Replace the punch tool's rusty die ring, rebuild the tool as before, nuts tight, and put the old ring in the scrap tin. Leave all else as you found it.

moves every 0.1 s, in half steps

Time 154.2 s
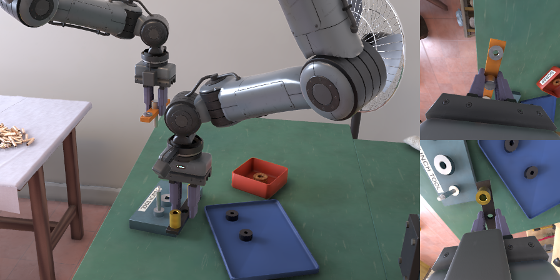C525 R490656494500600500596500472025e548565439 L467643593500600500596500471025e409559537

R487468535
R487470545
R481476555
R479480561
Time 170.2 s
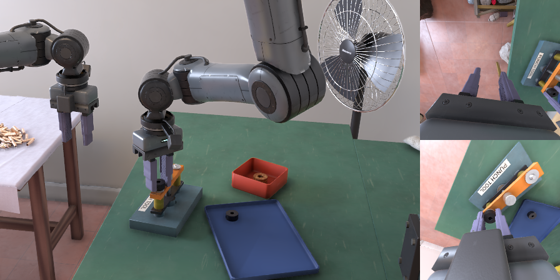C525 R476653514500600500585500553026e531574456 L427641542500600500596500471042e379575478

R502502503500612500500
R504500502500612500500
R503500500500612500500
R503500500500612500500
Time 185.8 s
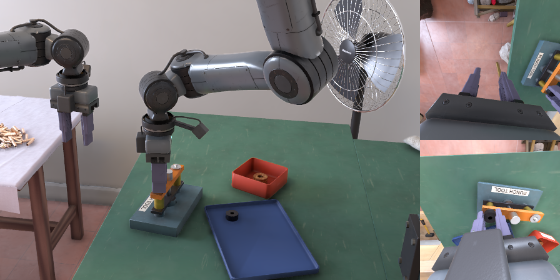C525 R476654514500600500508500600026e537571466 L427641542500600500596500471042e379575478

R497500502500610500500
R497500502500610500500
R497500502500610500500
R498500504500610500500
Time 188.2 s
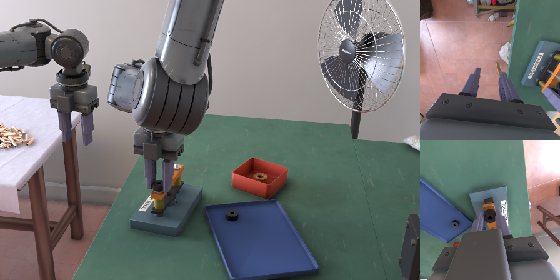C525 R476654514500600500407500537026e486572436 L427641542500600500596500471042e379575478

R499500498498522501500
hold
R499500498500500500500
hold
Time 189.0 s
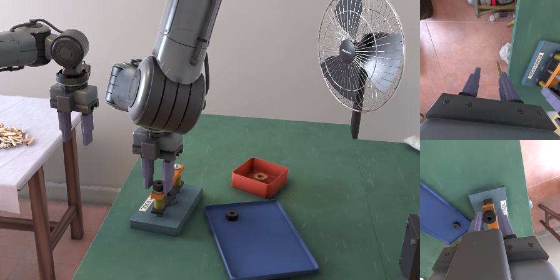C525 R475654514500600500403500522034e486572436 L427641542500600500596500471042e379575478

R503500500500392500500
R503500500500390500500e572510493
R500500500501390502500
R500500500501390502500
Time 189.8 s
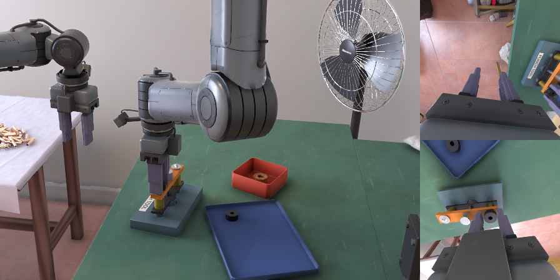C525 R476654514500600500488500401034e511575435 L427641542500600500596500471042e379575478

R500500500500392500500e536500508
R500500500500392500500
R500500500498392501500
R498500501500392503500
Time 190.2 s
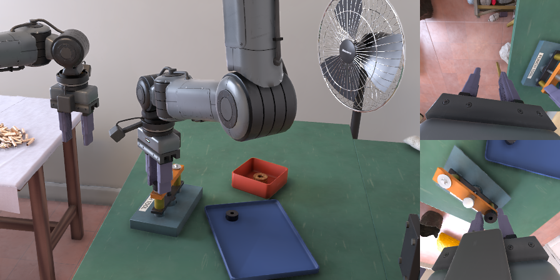C525 R476654514500600500566500425034e518575438 L427641542500600500596500471042e379575478

R500500500501390502500
R500500500500390500500
R498500501500392500500e523500533
R500500500498392501500
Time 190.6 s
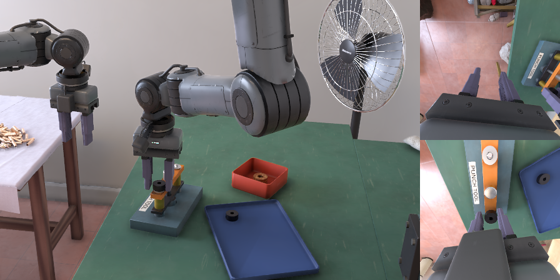C525 R476654514500600501600500499034e523575443 L427641542500600500596500471042e379575478

R502500499500392500500
R499500498500392500500
R500500500499392498500
R498500501497392500500e528494559
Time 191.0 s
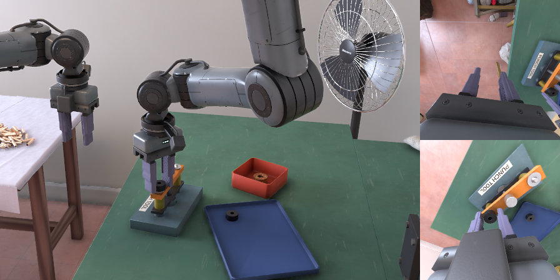C525 R476654514500600501568499573034e529574452 L427641542500600500596500471042e378575478

R500500500498392501500
R501500502500392500500
R500502500500390500500
R499500498500390500500
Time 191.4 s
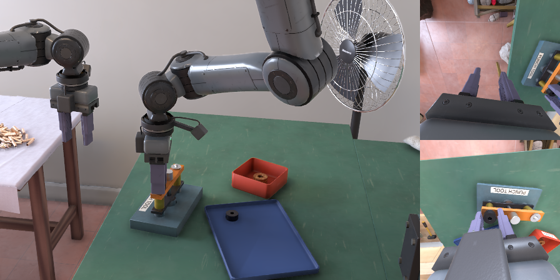C525 R476654514500600501490499600034e537570466 L427641542500600500596500471042e378575478

R500500500500392500500
R500500500497392500500
R500500500499392498500
R500500500500398500500
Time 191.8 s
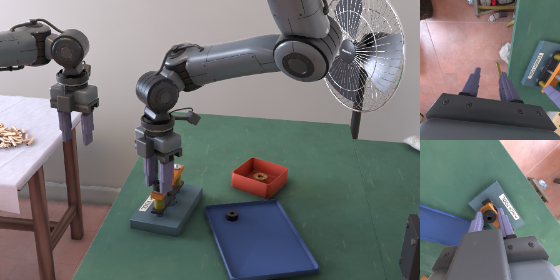C525 R476654514500600501420500560034e542565480 L427641542500600500596500471042e378575478

R502500499498438501500
R500500500498480501500
R497500500500498500500
R500500500500500500482
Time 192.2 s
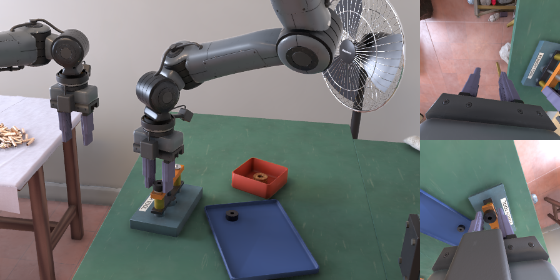C525 R476654514500600500411500545034e543563484 L427641542500600500596500471042e378575478

R500500500
hold
hold
hold
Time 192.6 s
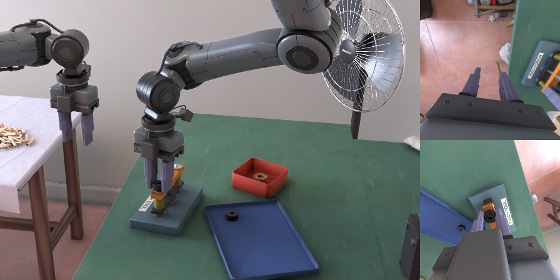C525 R476654514500600500410500545026e543563484 L427641542500600500596500471042e378575478

hold
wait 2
R498500501500548500505
R498500501500594500500
R498500501500612500500
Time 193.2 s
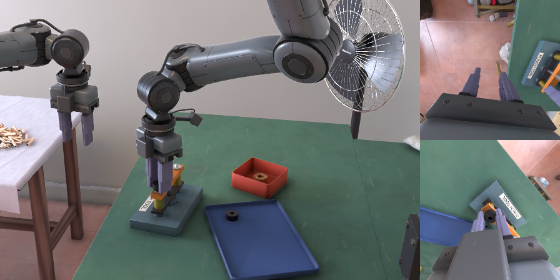C525 R476654514500600500438500578026e542565480 L427641542500600500596500471042e379575478

R498500501500614500500
R498500501500614500505
R498500501502614499505
R498500501502612499500
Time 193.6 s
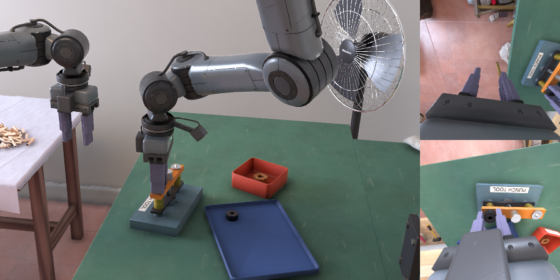C525 R476654514500600501518499598028e537570466 L427641542500600500596500471042e379575478

R498500501500610500500
R498500501498612501500
R498500501500612500500
R501500502500610500500
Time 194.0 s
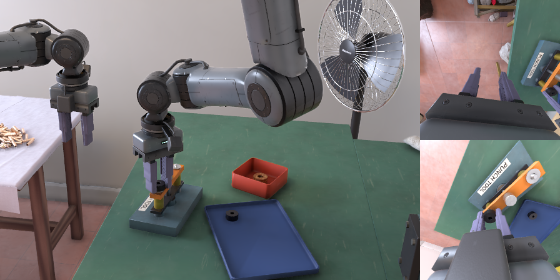C525 R476654514500600500585500553027e529574452 L427641542500600500596500471042e379575478

R501500502500610500500
R501500502500612500500
R501500502500612500500
R501500502500610500500
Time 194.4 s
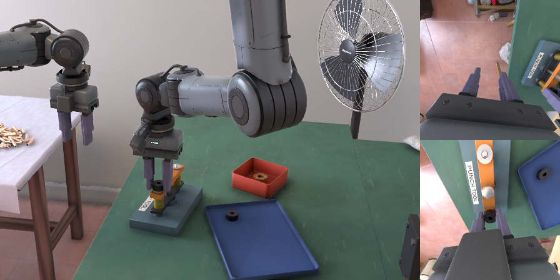C525 R476654514500600500596500472028e522575442 L427641542500600500596500471042e379575478

R501500502502610499500
R502500499502610499500
R501500502500610500500
R503500500500610500500
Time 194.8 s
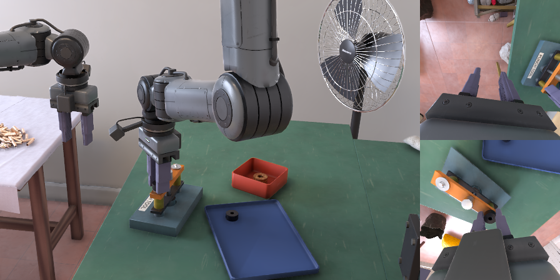C525 R476654514499600500543500410027e516574437 L427641542500600500596500471042e378575478

R500500500502610499500e481500492
R503500500499612498500
R500500500500610500500
R498500501500608500500
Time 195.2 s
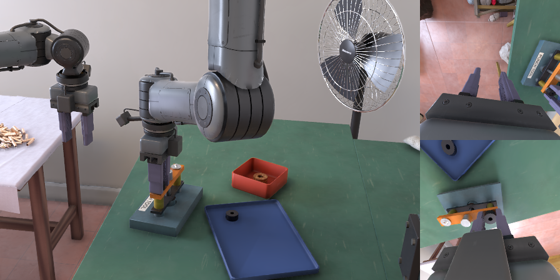C525 R476654514499600500462500407027e510574435 L427641542500600500596500471042e379575478

R498500501499600498500e471502502
R498500501499560498500
R500500500499520498500
R500500500500504500500
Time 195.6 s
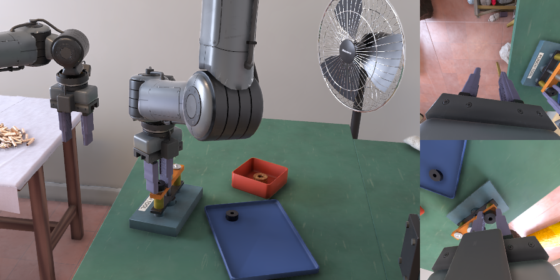C525 R476654514500600500431500428027e506575435 L427641542500600500596500471042e379575478

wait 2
R501500502500500500490
R501500502500506500500
R501500502500536500500
R500500500500562500500
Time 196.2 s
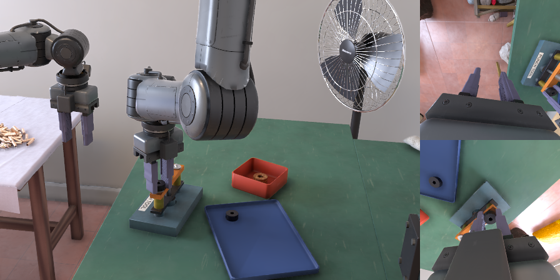C525 R476654514500600500420500441027e504574435 L427641542500600500596500471042e379575478

R500500503500548500500
hold
hold
hold
hold
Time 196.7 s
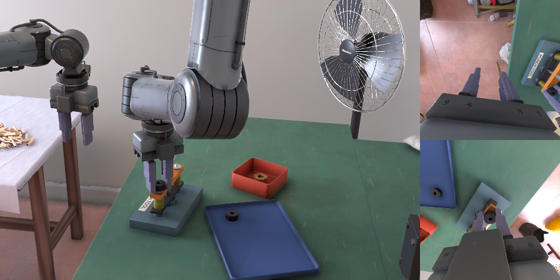C525 R476654514500600500413500452026e501574435 L427641542500600500596500471042e379575478

R501500502500536500500
R501500502500564500500
R500500503500550500500e477498503
R501500502
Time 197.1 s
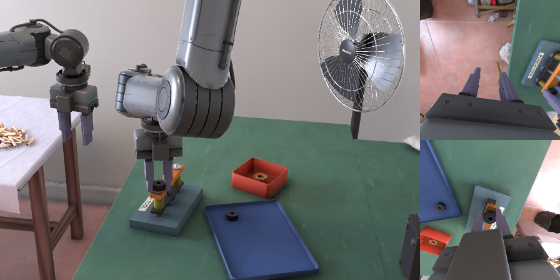C525 R476654514500600500402500480027e496574435 L427641542500600500596500471042e379575478

hold
hold
R501500502500538500500
R501500502500566500500
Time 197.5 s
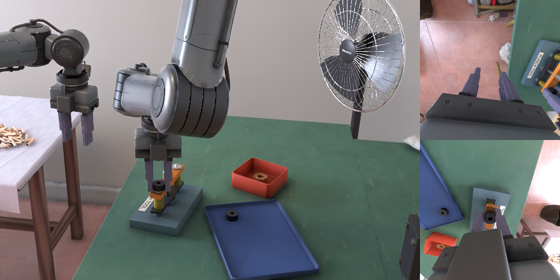C525 R476654514500600500400500498027e494574435 L427641542500600500596500471042e379575478

R501500502500548500500
hold
R502500499500506500500
hold
R502500499500504500514
hold
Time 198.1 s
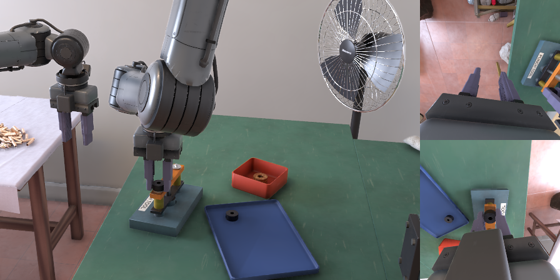C525 R476654514500600500401500511027e490573436 L427641542500600500596500471042e379575478

hold
hold
hold
hold
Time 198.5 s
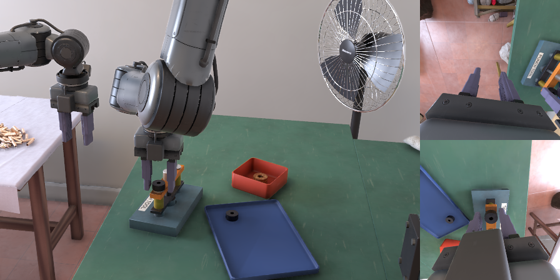C525 R476655514500600500401500512041e489573435 L427641542500600500596500471042e379575478

R498496501
R500484500
R501470502500498500500
R506460501500486500500
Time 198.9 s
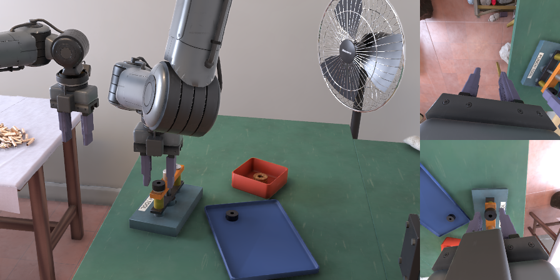C525 R476651514500600501401500512041e492573436 L427641542500600500596500471042e379575478

R514458502500468500500
R530472503499442498500
R542488506499418498500
R545504506498404501500
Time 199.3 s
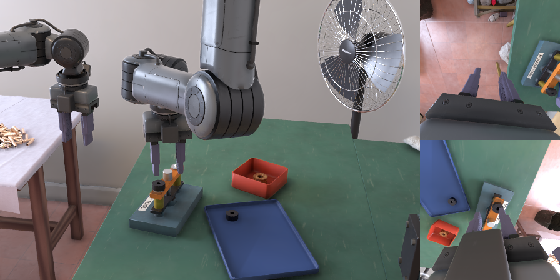C525 R482645515501600501404501470041e508575437 L427641542500600500596500471042e379575478

R544518505498396501500
R542524506500392500500
R542526506500392500500
R542530506501392502500e502494483
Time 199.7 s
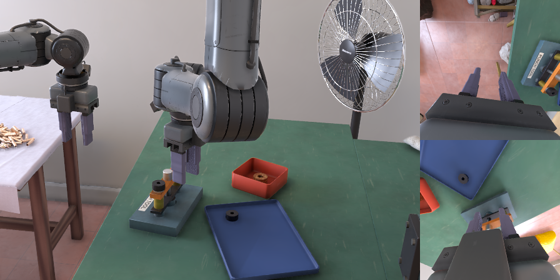C525 R491649516500600499456500410041e508574432 L427641542500600500596500471042e379575478

R542530506501392502500e507496490
R542528506500392500500
R540528507500390500500
R540528507501390502500
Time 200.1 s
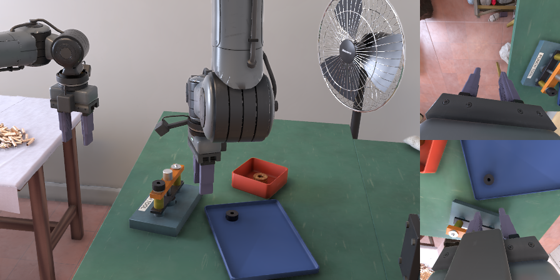C525 R501656517500600500537500407041e511574432 L427641542500600500596500471042e379575478

R542528506501392502500
R539528505500392500500
R539528505500394500500
R539528505500402500500e562498536
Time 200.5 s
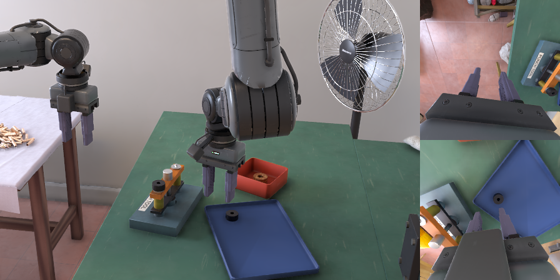C525 R510662519500600500593500464041e521574436 L427641542500600500596500471042e379575478

R536526505500416500500e563494537
R528518504498440501500
R517512502498464501500
R506506501500482500500
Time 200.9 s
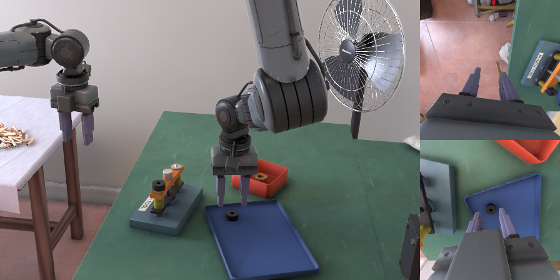C525 R516667520500600500599500512041e531573443 L427641542500600500596500471042e379575478

hold
hold
hold
hold
hold
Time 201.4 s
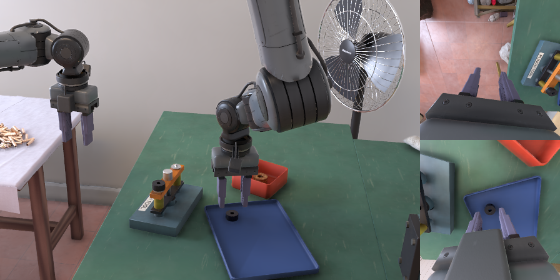C525 R516667520500600500599500514041e532573443 L427641542500600500596500471042e379575478

R500512500
R500526500
R500532500
R500532500
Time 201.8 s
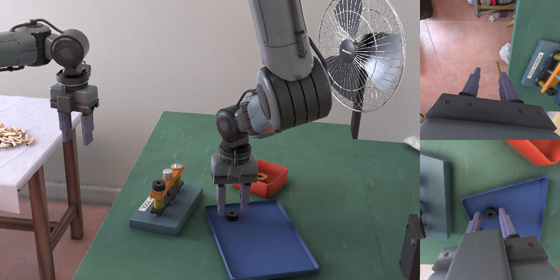C525 R516672519500600500599500514041e532573445 L427641542500600500596500471042e379575478

R501524502
R500514500
R499508498
hold
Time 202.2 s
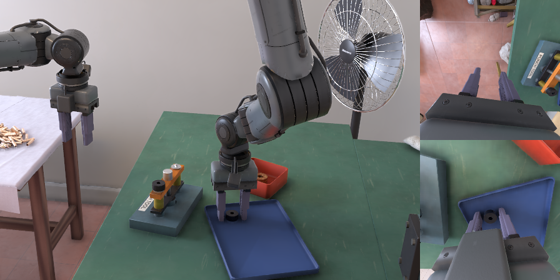C525 R516675519500600500599500514041e532573447 L427641542500600500596500471042e379575478

hold
R501498502500500500476
hold
R500500500
hold
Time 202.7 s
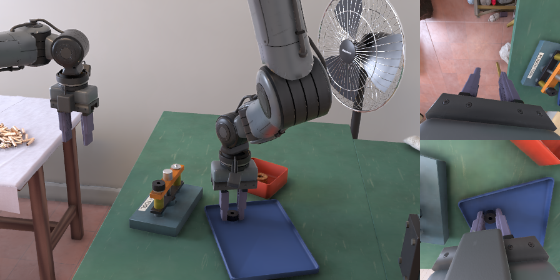C525 R516675520500600500599500514027e532573447 L427641542500600500596500471042e379575478

hold
hold
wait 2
R500488500500498500500
R498474501500490500500
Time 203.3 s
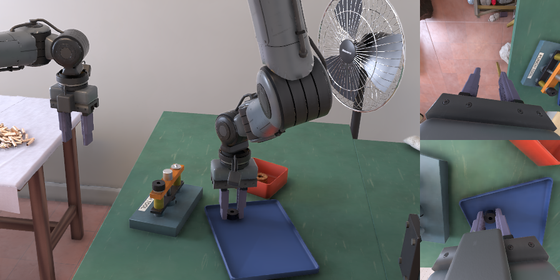C525 R516673520500600500599500516027e533573446 L427641542500600500596500471042e379575478

R497466502500468500500
R497466502500446500500
R492466506500420500500
R487466510498402501500
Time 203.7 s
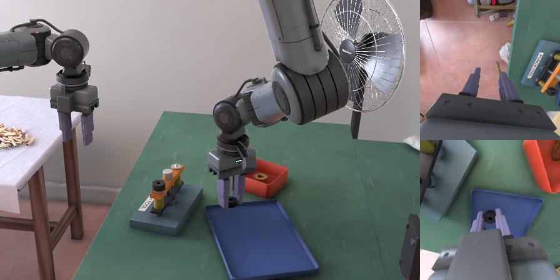C525 R514666520500600500579499561027e538571447 L427641542500600500596500471042e379575478

R484468512498394501500
R481472512500392500500
R481474512500392500500
R478476514498392501500
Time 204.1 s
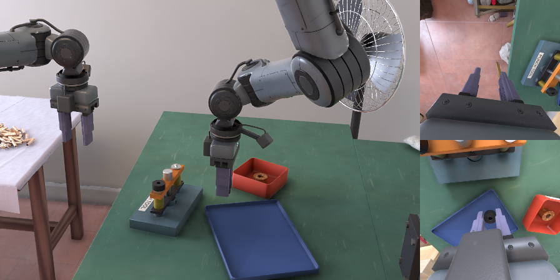C525 R510660523500600500509500600027e547567457 L427641542500600500596500471042e379575478

R475478517500392500500
R475480517500392500500
R472482516500392500500
R472484519500394500500
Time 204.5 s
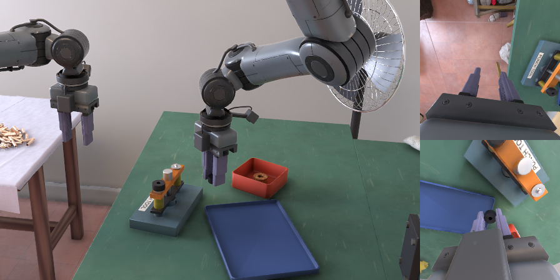C525 R504655527500600501433500574027e552563470 L427641542500600500596500471042e379575478

R471484517500392500500
R471484517500392500500
R471486517500392500500
R472486519500392500500
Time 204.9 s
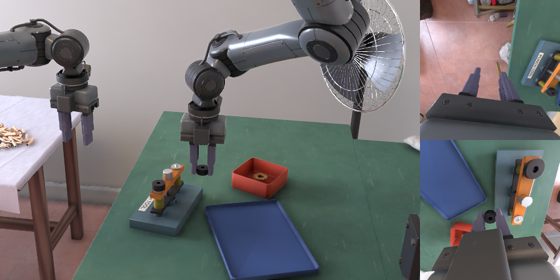C525 R498652531500600501400500500027e553558482 L427641542500600500596500471042e379575478

R472486519500392500500
R471486517499392498500
R471488517499392498500e483480550
R469488519498392501500e483480548
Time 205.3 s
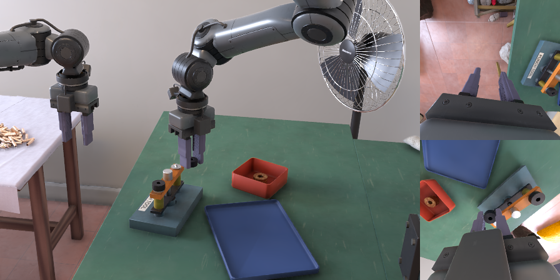C525 R492650535500600500432500427027e550553494 L427641542500600500596500471042e378575478

R469490519498392501500
R472492519500396500500
R472498519500414500500
R473504518500436500500
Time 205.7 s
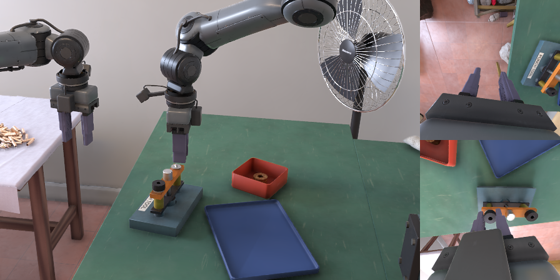C525 R485649539500600500496500400027e545548505 L427641542500600500596500471042e379575478

R481510512500462500500
R489512506500484500500
R497508502
hold
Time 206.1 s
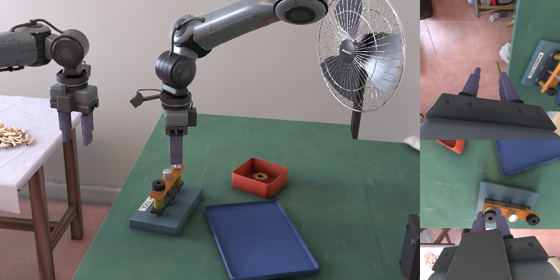C525 R483651540500600500509500400027e542548508 L427641542500600500596500471042e379575478

hold
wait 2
R502502499
R502506496
R502510496
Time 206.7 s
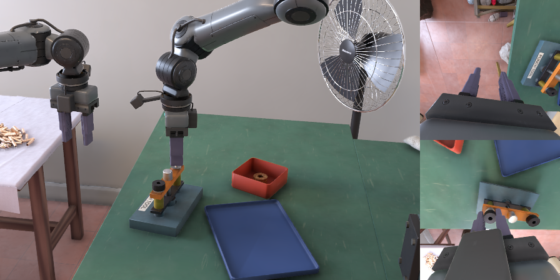C525 R484652540500600500508500400027e542548508 L427641542500600500596500471042e379575478

R500510500
R498508501
R500506500
R500504500
hold
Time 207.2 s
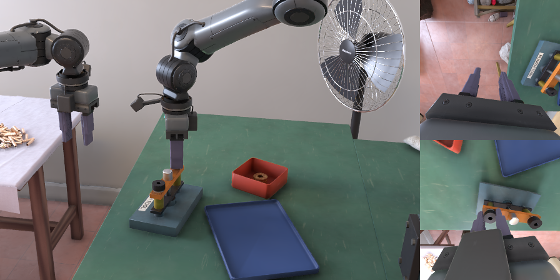C525 R484653540500600500508500400027e541548508 L427641542500600500596500471042e379575478

hold
R500504500501546502500
R500504500501592502500
R499504498500608500500
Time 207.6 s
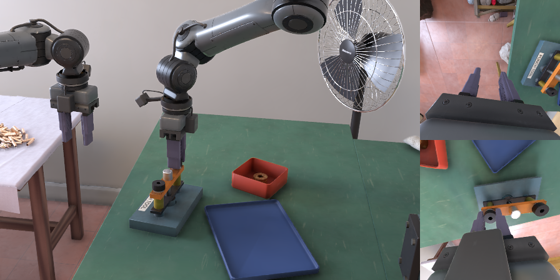C525 R484653540500600500466500406027e541551505 L427641542500600500596500471042e379575478

R499504498500612500500e495536456
R499504498500612500500
R499504498500612500500
R499504498500612500500
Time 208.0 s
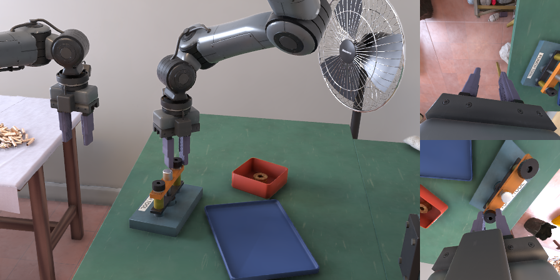C525 R483653540500600500407500463027e540558496 L427641542500600500596500471042e379575478

R499504498500612500500
R499504498500612500500
R499504498500612500500e477534453
R499504498500612500500
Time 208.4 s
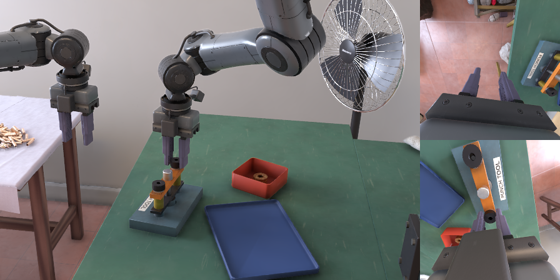C525 R483653540500600500410500544027e536565487 L427641542500600500596500471042e379575478

R499504498500612500500
R499504498500612500500
R499504498500612500500
R499504498500612500500e458526444
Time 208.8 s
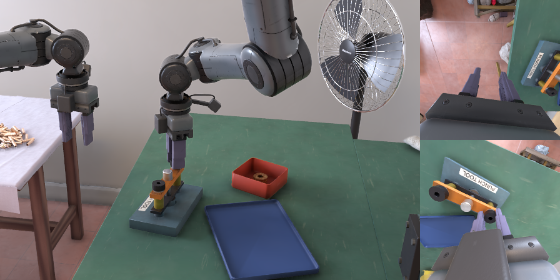C525 R483653540500600500473500596027e529571477 L427641542500600500596500471042e379575478

R499504498500612500500
R499504498500612500500
R499504498500612500500
R499504498500610500500
